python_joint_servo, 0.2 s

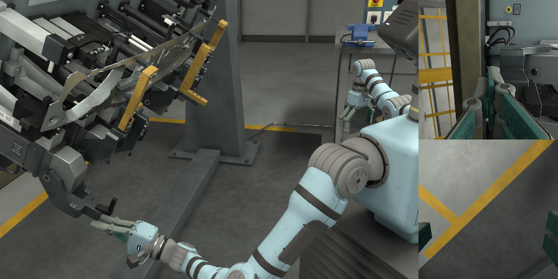R joints 68 21 46 9 -115 -16, 524 -384 752, 0 0 -100, 0 100 0, 120. L joints -3 43 78 -86 -51 38, 426 627 770, 63 70 34, -24 -24 94, 0. Torso joints 114. Camera -425 730 1373, 81 -41 -43, -47 -88 -5
right.servo_j([1.187, 0.375, 0.804, 0.152, -2.011, -0.285])
right.gripper.move(0.120)
left.servo_j([-0.057, 0.743, 1.354, -1.498, -0.888, 0.659])
left.gripper.move(0.000)
torso.move(0.114)

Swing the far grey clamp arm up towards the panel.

right.servo_j([1.172, 0.387, 0.833, 0.170, -2.024, -0.284])
left.servo_j([-0.120, 0.770, 1.466, -1.429, -0.953, 0.591])
